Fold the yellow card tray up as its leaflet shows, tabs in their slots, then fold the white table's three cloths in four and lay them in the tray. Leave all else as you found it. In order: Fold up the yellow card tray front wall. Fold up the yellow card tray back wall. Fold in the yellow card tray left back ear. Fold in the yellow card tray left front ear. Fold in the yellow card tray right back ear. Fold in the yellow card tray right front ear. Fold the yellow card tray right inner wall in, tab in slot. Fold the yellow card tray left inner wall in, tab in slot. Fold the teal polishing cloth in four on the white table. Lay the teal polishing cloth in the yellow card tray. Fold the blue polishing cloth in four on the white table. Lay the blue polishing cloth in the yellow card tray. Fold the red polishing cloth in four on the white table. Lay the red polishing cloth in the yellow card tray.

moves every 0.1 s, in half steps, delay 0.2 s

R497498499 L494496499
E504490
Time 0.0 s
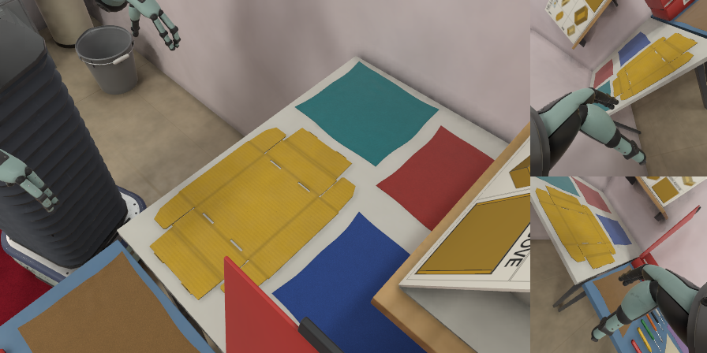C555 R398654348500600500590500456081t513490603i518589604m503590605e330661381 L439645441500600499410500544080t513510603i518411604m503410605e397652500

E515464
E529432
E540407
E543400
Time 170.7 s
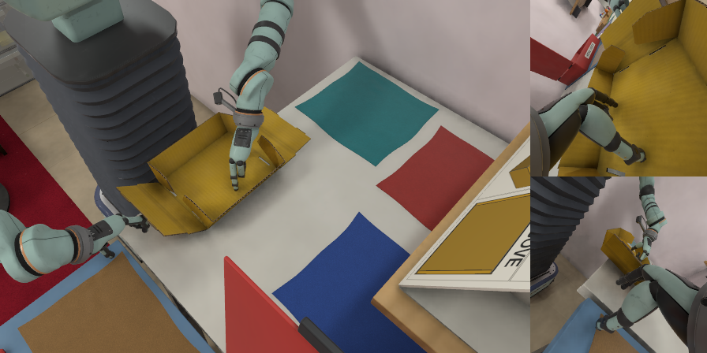C555 R431691345513598514569481569065t513501605i517580607m504579606e355615347 L485695390500600499516501599057t514509602i513415605m505463563e505631482

R521492522506500494500t500513500i500494502m500495500
R519490523507500493500t501527497i500486502m500490499
R519490523507500493500t502530495i500483501m500489499
R519488523506500494500t500490500i500500498m500502500
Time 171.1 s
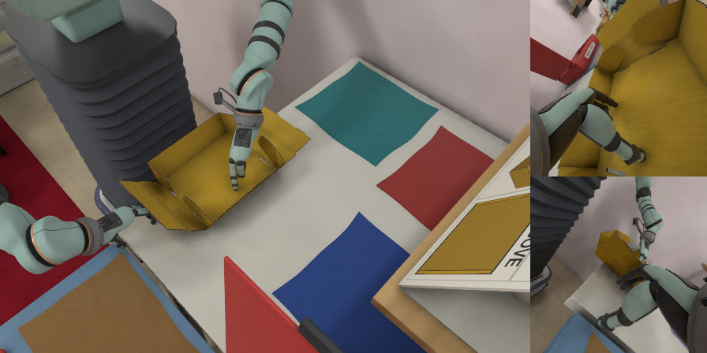C555 R435690349516597517569476568059t513506605i517579607m504576606e357616347 L485695390500600499516501599057t514509602i513415605m505463563e505631482

R522486523506500494500t499481501i500505497m500505500
R522484523507500493500t499479501i500507498m500508500
R519484523507500493500t499493500i500500499m500503500
R519484523507500493500t500498500i501500500m500502500
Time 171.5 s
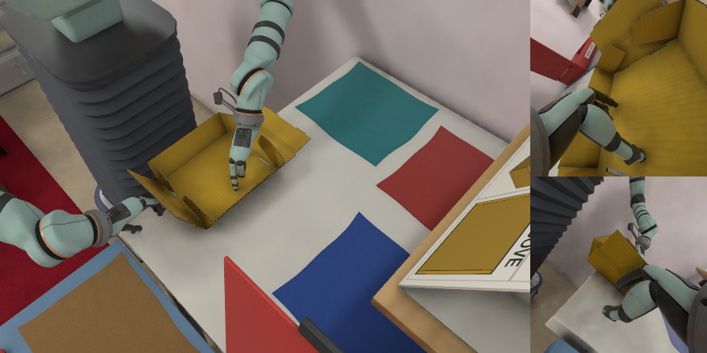C555 R440688354521595522568470567044t513514605i517571606m504571605e358618348 L485695390500600499516501599057t514509602i513415605m505463563e505631482

R520482520506500494500t500501500i500498500m500498500
R518480519506500494500t500506500i500498500m500499500
R517478520507500493500t501514499i500493500m500497500
R515478519506500492500t502525496i500485499m500494499
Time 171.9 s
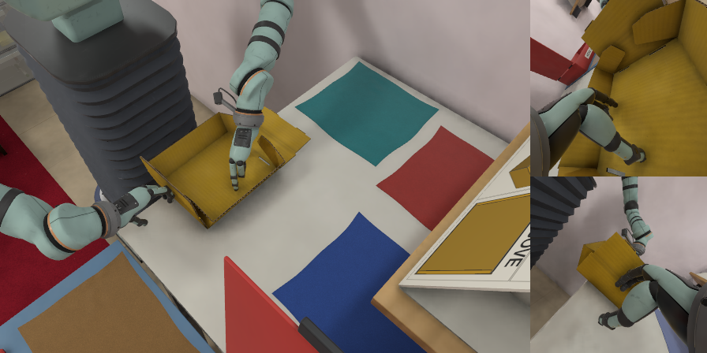C555 R444685359526593527566463565053t513507604i518572605m504573605e358619348 L485695390500600499516501599057t514509602i513415605m505463563e505631482

R515478516506500492500t502525494i500483497m500491498
R514478514507500493500t499491501i500503500m500500501
R513478516506500494500t498484503i500508501m500502502
R513482516506500494500m500504502
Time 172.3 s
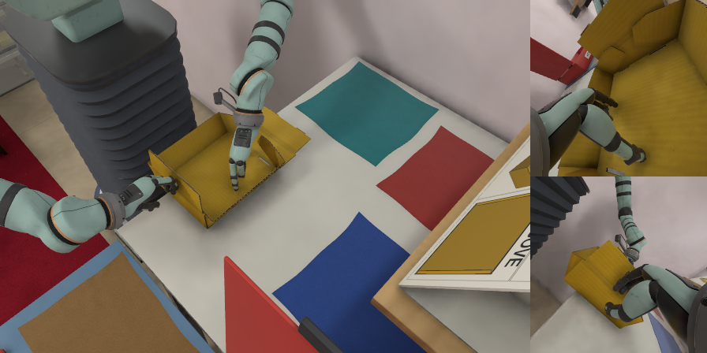C555 R448680362531590531564456563019t514529602i518558604m504564604e358620349 L485695390500600499516501599057t514509602i513415605m505463563e505631482

R515488516506500494500t500495501i500501501m500502501
R515496516506500494500t500499500i500499500
R513500516504500496500i500499500
R513506516503500497500m499501500
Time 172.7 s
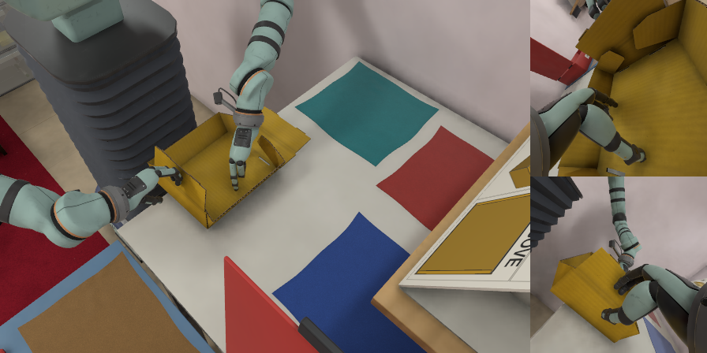C555 R451677365535587535562451561038t512514605i518566606m504564606e359621349 L485695390500600499516501599057t514509602i513415605m505463563e505631482

R513510516503500497500t500501500i500499500m499500500
R511512514500500500500
R513516513497500503500m500499500
R511518511496500504500
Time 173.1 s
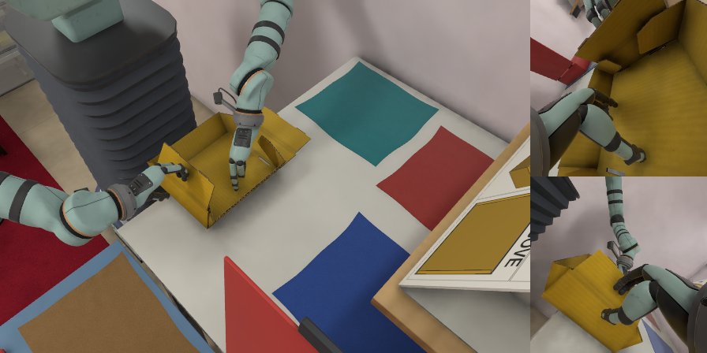C555 R453678368537585538560447559037t513514605i518563605m503565606e361624351 L485695390500600499516501599057t514509602i513415605m505463563e505631482

R507518510496500504500
R504514507
hold
Rm501499500
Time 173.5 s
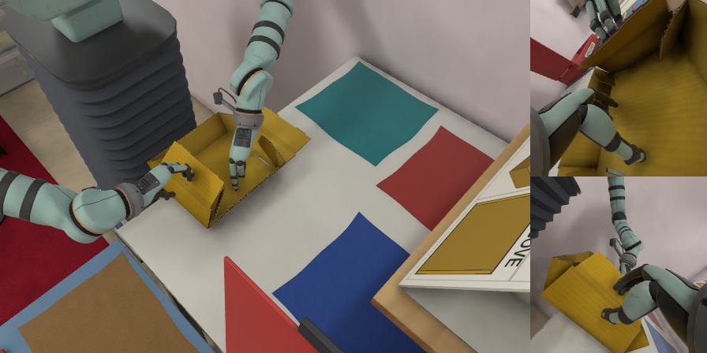C555 R455681370536586537561448560036t513515605i518564605m503564605e363625351 L485695390500600499516501599057t514509602i513415605m505463563e505631482

hold
Rm501498500
hold
Ri500498500
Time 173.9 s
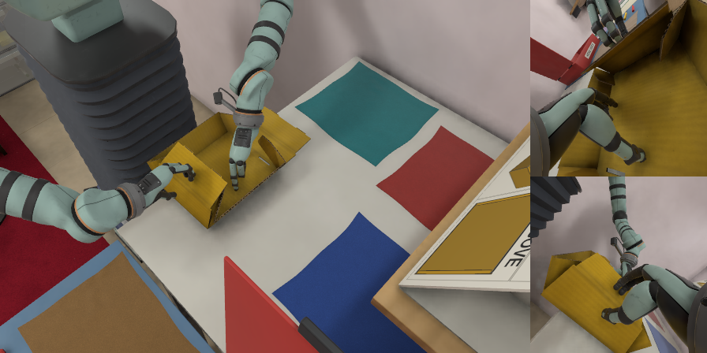C555 R455681370536586537561449560036t513515605i518564605m503564605e363626351 L485695390500600499516501599057t514509602i513415605m505463563e505631482

hold
hold
R496496499500500500500i500497500
R493488493t500499500i500499500m499500500
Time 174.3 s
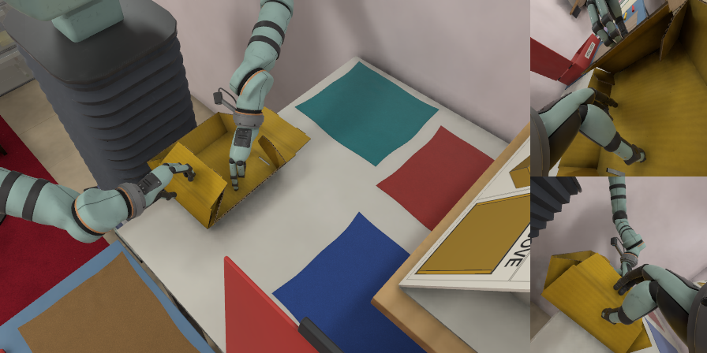C555 R455681370536586537561449560036t513515605i518564605m504563605e363626351 L485695390500600499516501599057t514509602i513415605m505463563e505631482

R487480487500500500500m499501500
R482478481499500501500t500497500i500502500m500504500
R478488477494500506500t500496500i500505500m500505500
R476502476491500508500t500498500m500503500
